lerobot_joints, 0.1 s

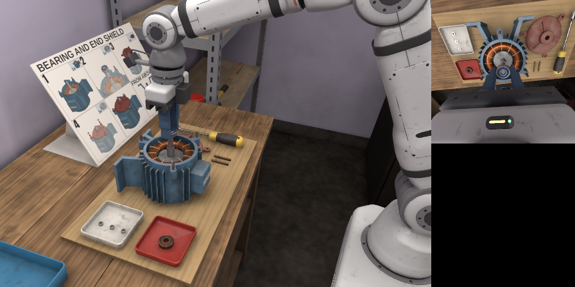R joints -9 23 90 0 68 2, 595 89 185, -1 0 -100, 13 -99 0, 30. Torso joints 395. Camera 227 622 602, 35 -74 -57, -89 -46 5
{"j1.pos": -9.4, "j2.pos": 22.8, "j3.pos": 90.3, "j4.pos": 0.0, "j5.pos": 67.7, "j6.pos": 2.0, "grip.pos": 27, "t1.pos": 395.0}

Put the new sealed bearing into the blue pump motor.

{"j1.pos": -9.4, "j2.pos": 22.9, "j3.pos": 90.5, "j4.pos": 0.0, "j5.pos": 67.3, "j6.pos": 1.9, "grip.pos": 1, "t1.pos": 395.0}
